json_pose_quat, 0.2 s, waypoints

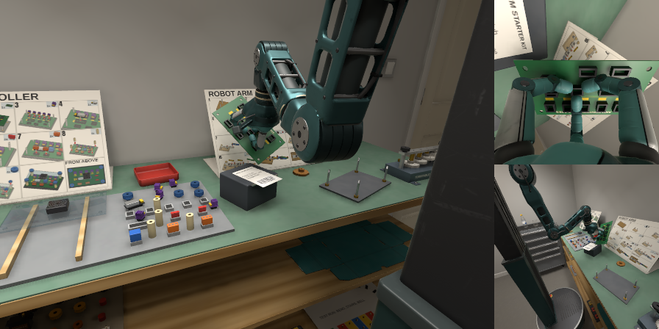R 509 -66 163, 74 -9 -67, 67 -5 74, 17, tips 0 -16 135, 15 9 136, -15 9 136. Base. Camera -167 290 365, 83 -43 -36, -45 -89 3
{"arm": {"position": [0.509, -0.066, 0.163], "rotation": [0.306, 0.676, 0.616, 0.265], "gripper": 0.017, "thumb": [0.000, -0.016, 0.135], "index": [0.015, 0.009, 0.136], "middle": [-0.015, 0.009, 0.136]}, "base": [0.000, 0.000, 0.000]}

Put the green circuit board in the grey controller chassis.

{"arm": {"position": [0.492, -0.149, 0.159], "rotation": [0.339, 0.613, 0.695, 0.161], "gripper": 0.003, "thumb": [0.000, 0.000, 0.123], "index": [-0.009, -0.004, 0.113], "middle": [0.009, -0.005, 0.114]}}
